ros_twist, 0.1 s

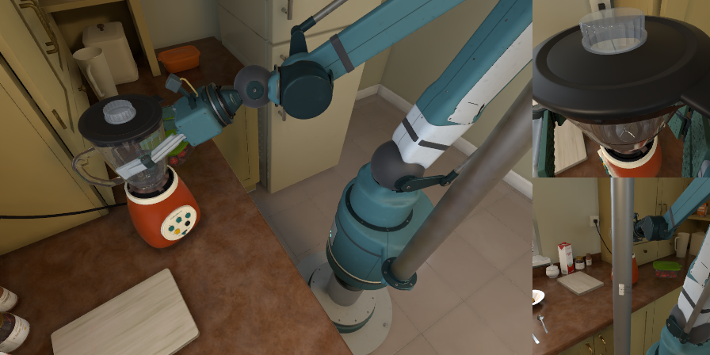R 636 259 305, 81 44 -39, 43 -89 -12, 131. Camera 224 622 741, 18 -63 -75, -96 -27 0

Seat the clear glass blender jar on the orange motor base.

twist: {linear: {x: -0.003, y: -0.009, z: -0.034}, angular: {x: 0.00, y: 0.00, z: 0.00}}
gripper: {position: 0.121}
